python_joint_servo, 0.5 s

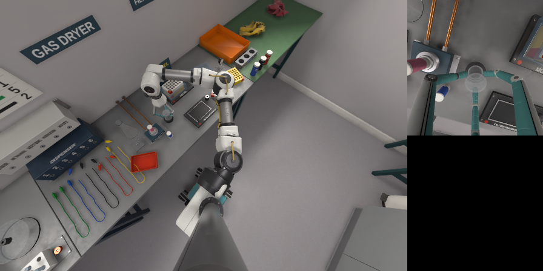R joints 109 56 -98 92 -82 95 -39, 544 -281 81, 0 0 -100, -28 -96 1, 43, tips 0 -26 199, 25 15 199, -24 15 199. Torso joints 315. Camera 66 -55 891, 21 -29 -93, -81 -59 0
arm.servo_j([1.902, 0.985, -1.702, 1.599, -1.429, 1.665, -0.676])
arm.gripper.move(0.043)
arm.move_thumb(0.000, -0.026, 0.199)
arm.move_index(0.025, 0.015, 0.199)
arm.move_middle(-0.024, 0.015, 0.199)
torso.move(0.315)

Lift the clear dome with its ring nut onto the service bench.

arm.servo_j([1.861, 0.992, -1.715, 1.612, -1.453, 1.617, -0.672])
arm.gripper.move(0.028)
arm.move_thumb(0.000, -0.012, 0.195)
arm.move_index(0.003, 0.004, 0.192)
arm.move_middle(-0.002, 0.003, 0.192)
